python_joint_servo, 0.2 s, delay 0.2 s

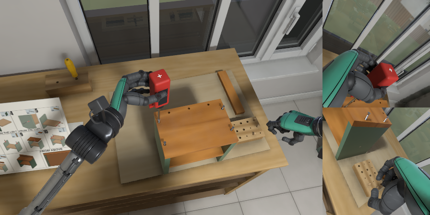R joints 78 50 -58 87 91 -73 -22, 571 -197 187, -1 0 -100, 60 80 0, 10, tips 17 29 106, 18 65 108, 7 43 74, -10 41 66, -21 39 59. L joints 69 73 -39 114 72 -42 101, 568 212 425, 45 -86 -26, -88 -47 1, 37, tips 16 -19 125, 21 -71 126, 4 -72 125, -12 -72 122, -27 -67 109. Torso joints 277. Base. Camera 245 174 880, 50 4 -87, 10 -100 1
right.servo_j([1.361, 0.877, -1.017, 1.510, 1.592, -1.277, -0.376])
right.gripper.move(0.010)
right.move_thumb(0.017, 0.029, 0.106)
right.move_index(0.018, 0.065, 0.108)
right.move_middle(0.007, 0.043, 0.074)
right.move_ring(-0.010, 0.041, 0.066)
right.move_little(-0.021, 0.039, 0.059)
left.servo_j([1.211, 1.266, -0.682, 1.991, 1.255, -0.728, 1.771])
left.gripper.move(0.037)
left.move_thumb(0.016, -0.019, 0.125)
left.move_index(0.021, -0.071, 0.126)
left.move_middle(0.004, -0.072, 0.125)
left.move_ring(-0.012, -0.072, 0.122)
left.move_little(-0.027, -0.067, 0.109)
torso.move(0.277)
base.move(0.000, 0.000, 0.000)

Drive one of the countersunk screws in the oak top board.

right.servo_j([1.362, 0.876, -1.018, 1.509, 1.592, -1.277, -0.376])
right.move_index(0.018, 0.064, 0.108)
right.move_ring(-0.010, 0.040, 0.065)
left.servo_j([1.205, 1.271, -0.683, 1.992, 1.256, -0.721, 1.770])
left.gripper.move(0.023)
left.move_thumb(0.018, -0.036, 0.122)
left.move_index(0.021, -0.063, 0.124)
left.move_middle(0.004, -0.066, 0.124)
left.move_ring(-0.012, -0.070, 0.121)
left.move_little(-0.028, -0.067, 0.109)
